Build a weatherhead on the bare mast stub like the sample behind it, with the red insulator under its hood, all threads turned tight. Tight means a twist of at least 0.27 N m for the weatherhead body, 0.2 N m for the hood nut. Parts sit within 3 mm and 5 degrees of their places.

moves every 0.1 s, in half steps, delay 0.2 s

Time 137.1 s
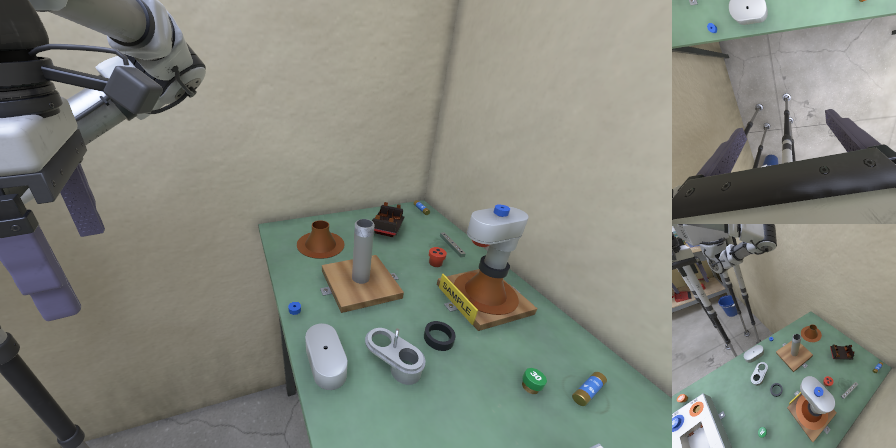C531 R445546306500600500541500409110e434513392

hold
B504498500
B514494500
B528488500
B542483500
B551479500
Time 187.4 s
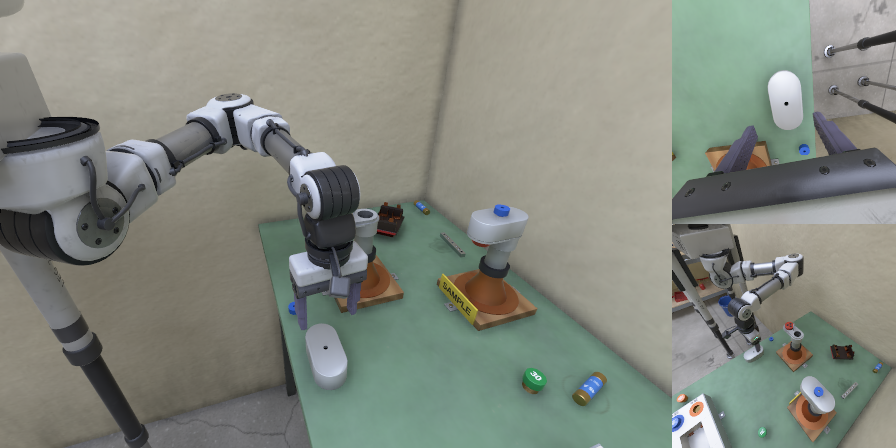C531 R499607346500600501407500463078e449541421

R500502500
R500500500
R500502500
R500520500498500499500
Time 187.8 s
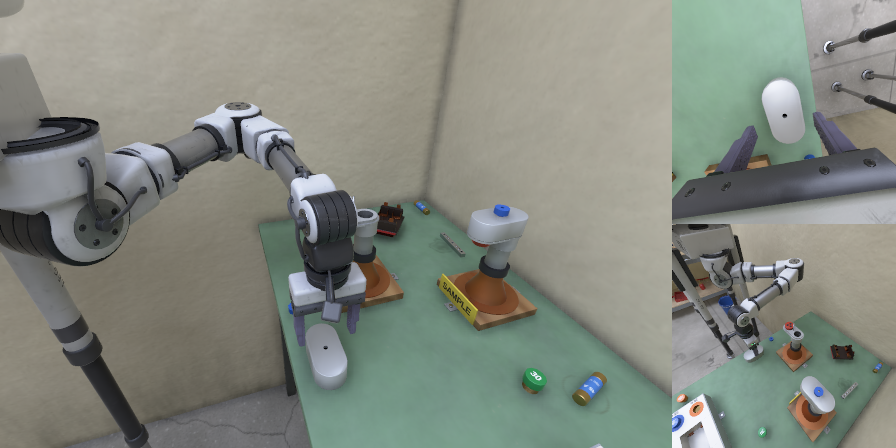C531 R498612344500600501405500469078e451544421

R497540501
R497552501
R499554502
R502546501
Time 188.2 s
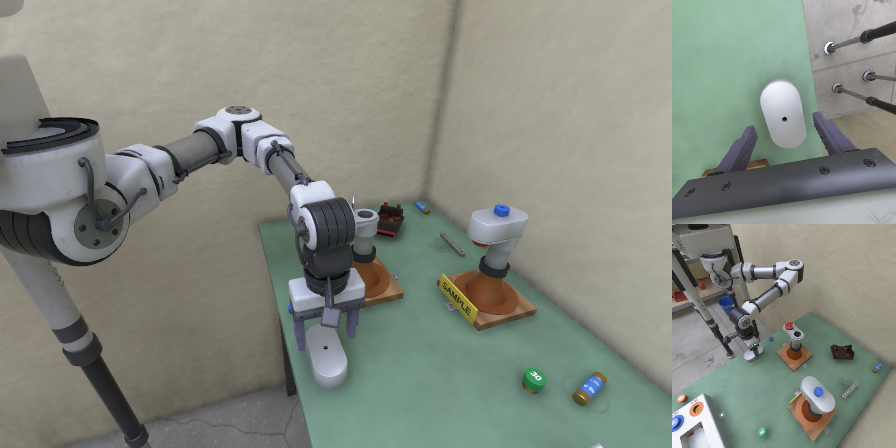C531 R498617344500600500405500469078e451547421

R500536500e503512499
R500520500
R500506500
hold
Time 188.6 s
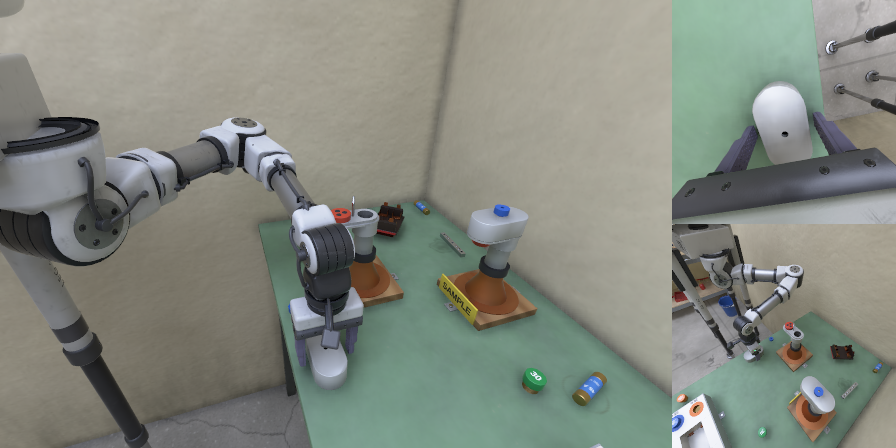C531 R498627344500600500405500469078e452552421

hold
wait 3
R498500499
hold
hold
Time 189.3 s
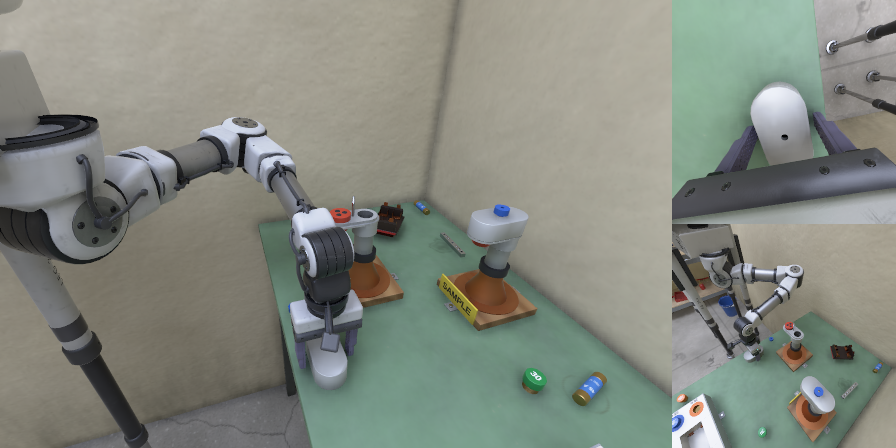C531 R498627344500600500405500469078e452552421

hold
R500500500500500500460
R500500500501500498460
R500500500501500498460
hold
R500500500500500500460
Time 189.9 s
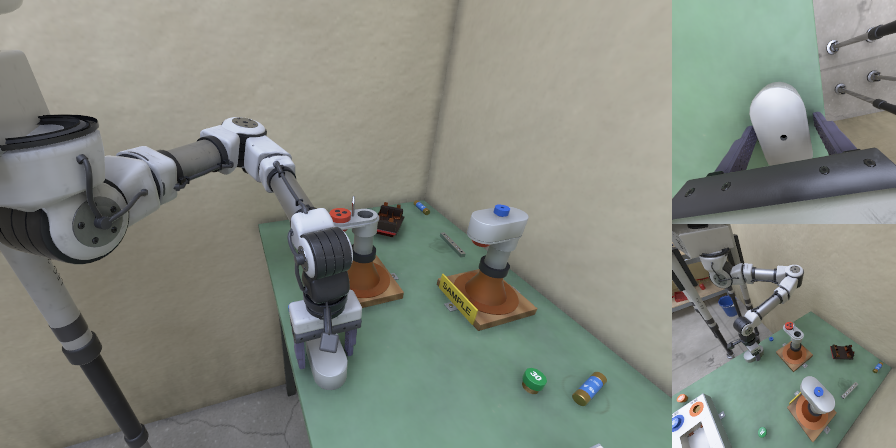C531 R498627344501600500405501469078e452552421

R500500500500500500460
R500500500500500500490
R500500500500500500490
R501484507500496500490
R505458518500492500500
